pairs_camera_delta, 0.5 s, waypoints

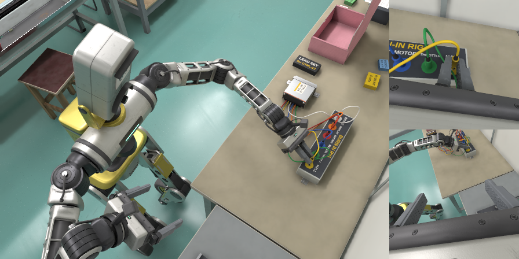R -80 182 782, 65 -18 74, 67 59 -44, 110. L 415 105 1187, 64 76 9, -69 63 -35, 11. Base. Camera 1163, -7 -54 -84

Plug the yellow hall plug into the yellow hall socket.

R: position x=+0 y=+0 z=+0 | L: position x=-3 y=+13 z=+15 grip=-11 | base forward=+0 left=+0 turn_left=+0.0
